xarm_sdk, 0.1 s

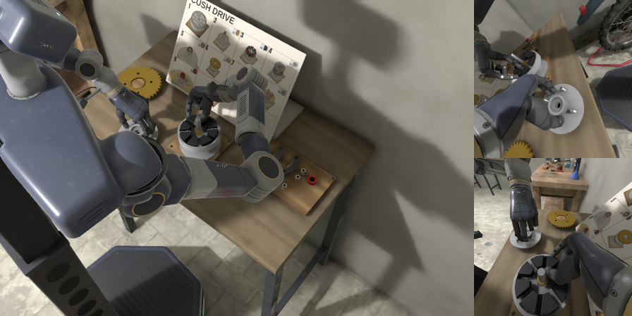R 419 57 90, -53 5 -85, 11 99 -2, 13, tips 15 28 124, 15 66 125, 7 45 63, -10 43 56, -22 42 51. L 292 171 47, 0 0 -100, -38 93 0, 56, tips 15 -12 125, 24 -83 125, 6 -83 125, -10 -40 66, -21 -39 60. Base. Camera -115 -685 1226, 39 40 -83, 72 -69 0
right.set_servo_cartesian([418.8, 57.1, 90.4, -178.9, -31.8, 172.9])
right.set_gripper_position(114)
right.move_thumb(14.9, 27.6, 123.9)
right.move_index(14.9, 65.9, 124.8)
right.move_middle(6.6, 45.1, 62.7)
right.move_ring(-10.0, 42.6, 55.9)
right.move_little(-21.9, 41.8, 50.5)
left.set_servo_cartesian([291.8, 171.2, 47.0, 179.9, -0.1, -157.8])
left.set_gripper_position(499)
left.move_thumb(14.7, -11.6, 124.5)
left.move_index(23.6, -82.9, 125.5)
left.move_middle(6.3, -83.1, 125.5)
left.move_ring(-10.0, -40.3, 66.3)
left.move_little(-20.9, -38.9, 59.6)
base.move(0.0, 0.0, 0.0)

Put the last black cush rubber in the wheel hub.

right.set_servo_cartesian([418.9, 57.0, 90.4, -178.9, -31.8, 172.9])
right.set_gripper_position(0)
right.move_thumb(16.2, 38.3, 121.3)
right.move_index(16.2, 56.5, 122.4)
right.move_middle(6.6, 45.1, 62.6)
right.move_ring(-10.5, 42.0, 56.5)
right.move_little(-21.2, 41.0, 51.1)
left.set_servo_cartesian([291.4, 170.6, 40.4, 179.9, -0.1, -157.8])
left.set_gripper_position(503)
left.move_thumb(14.8, -10.8, 124.5)
left.move_middle(6.5, -83.4, 125.5)
left.move_ring(-10.7, -40.4, 66.1)
left.move_little(-21.2, -39.0, 59.5)
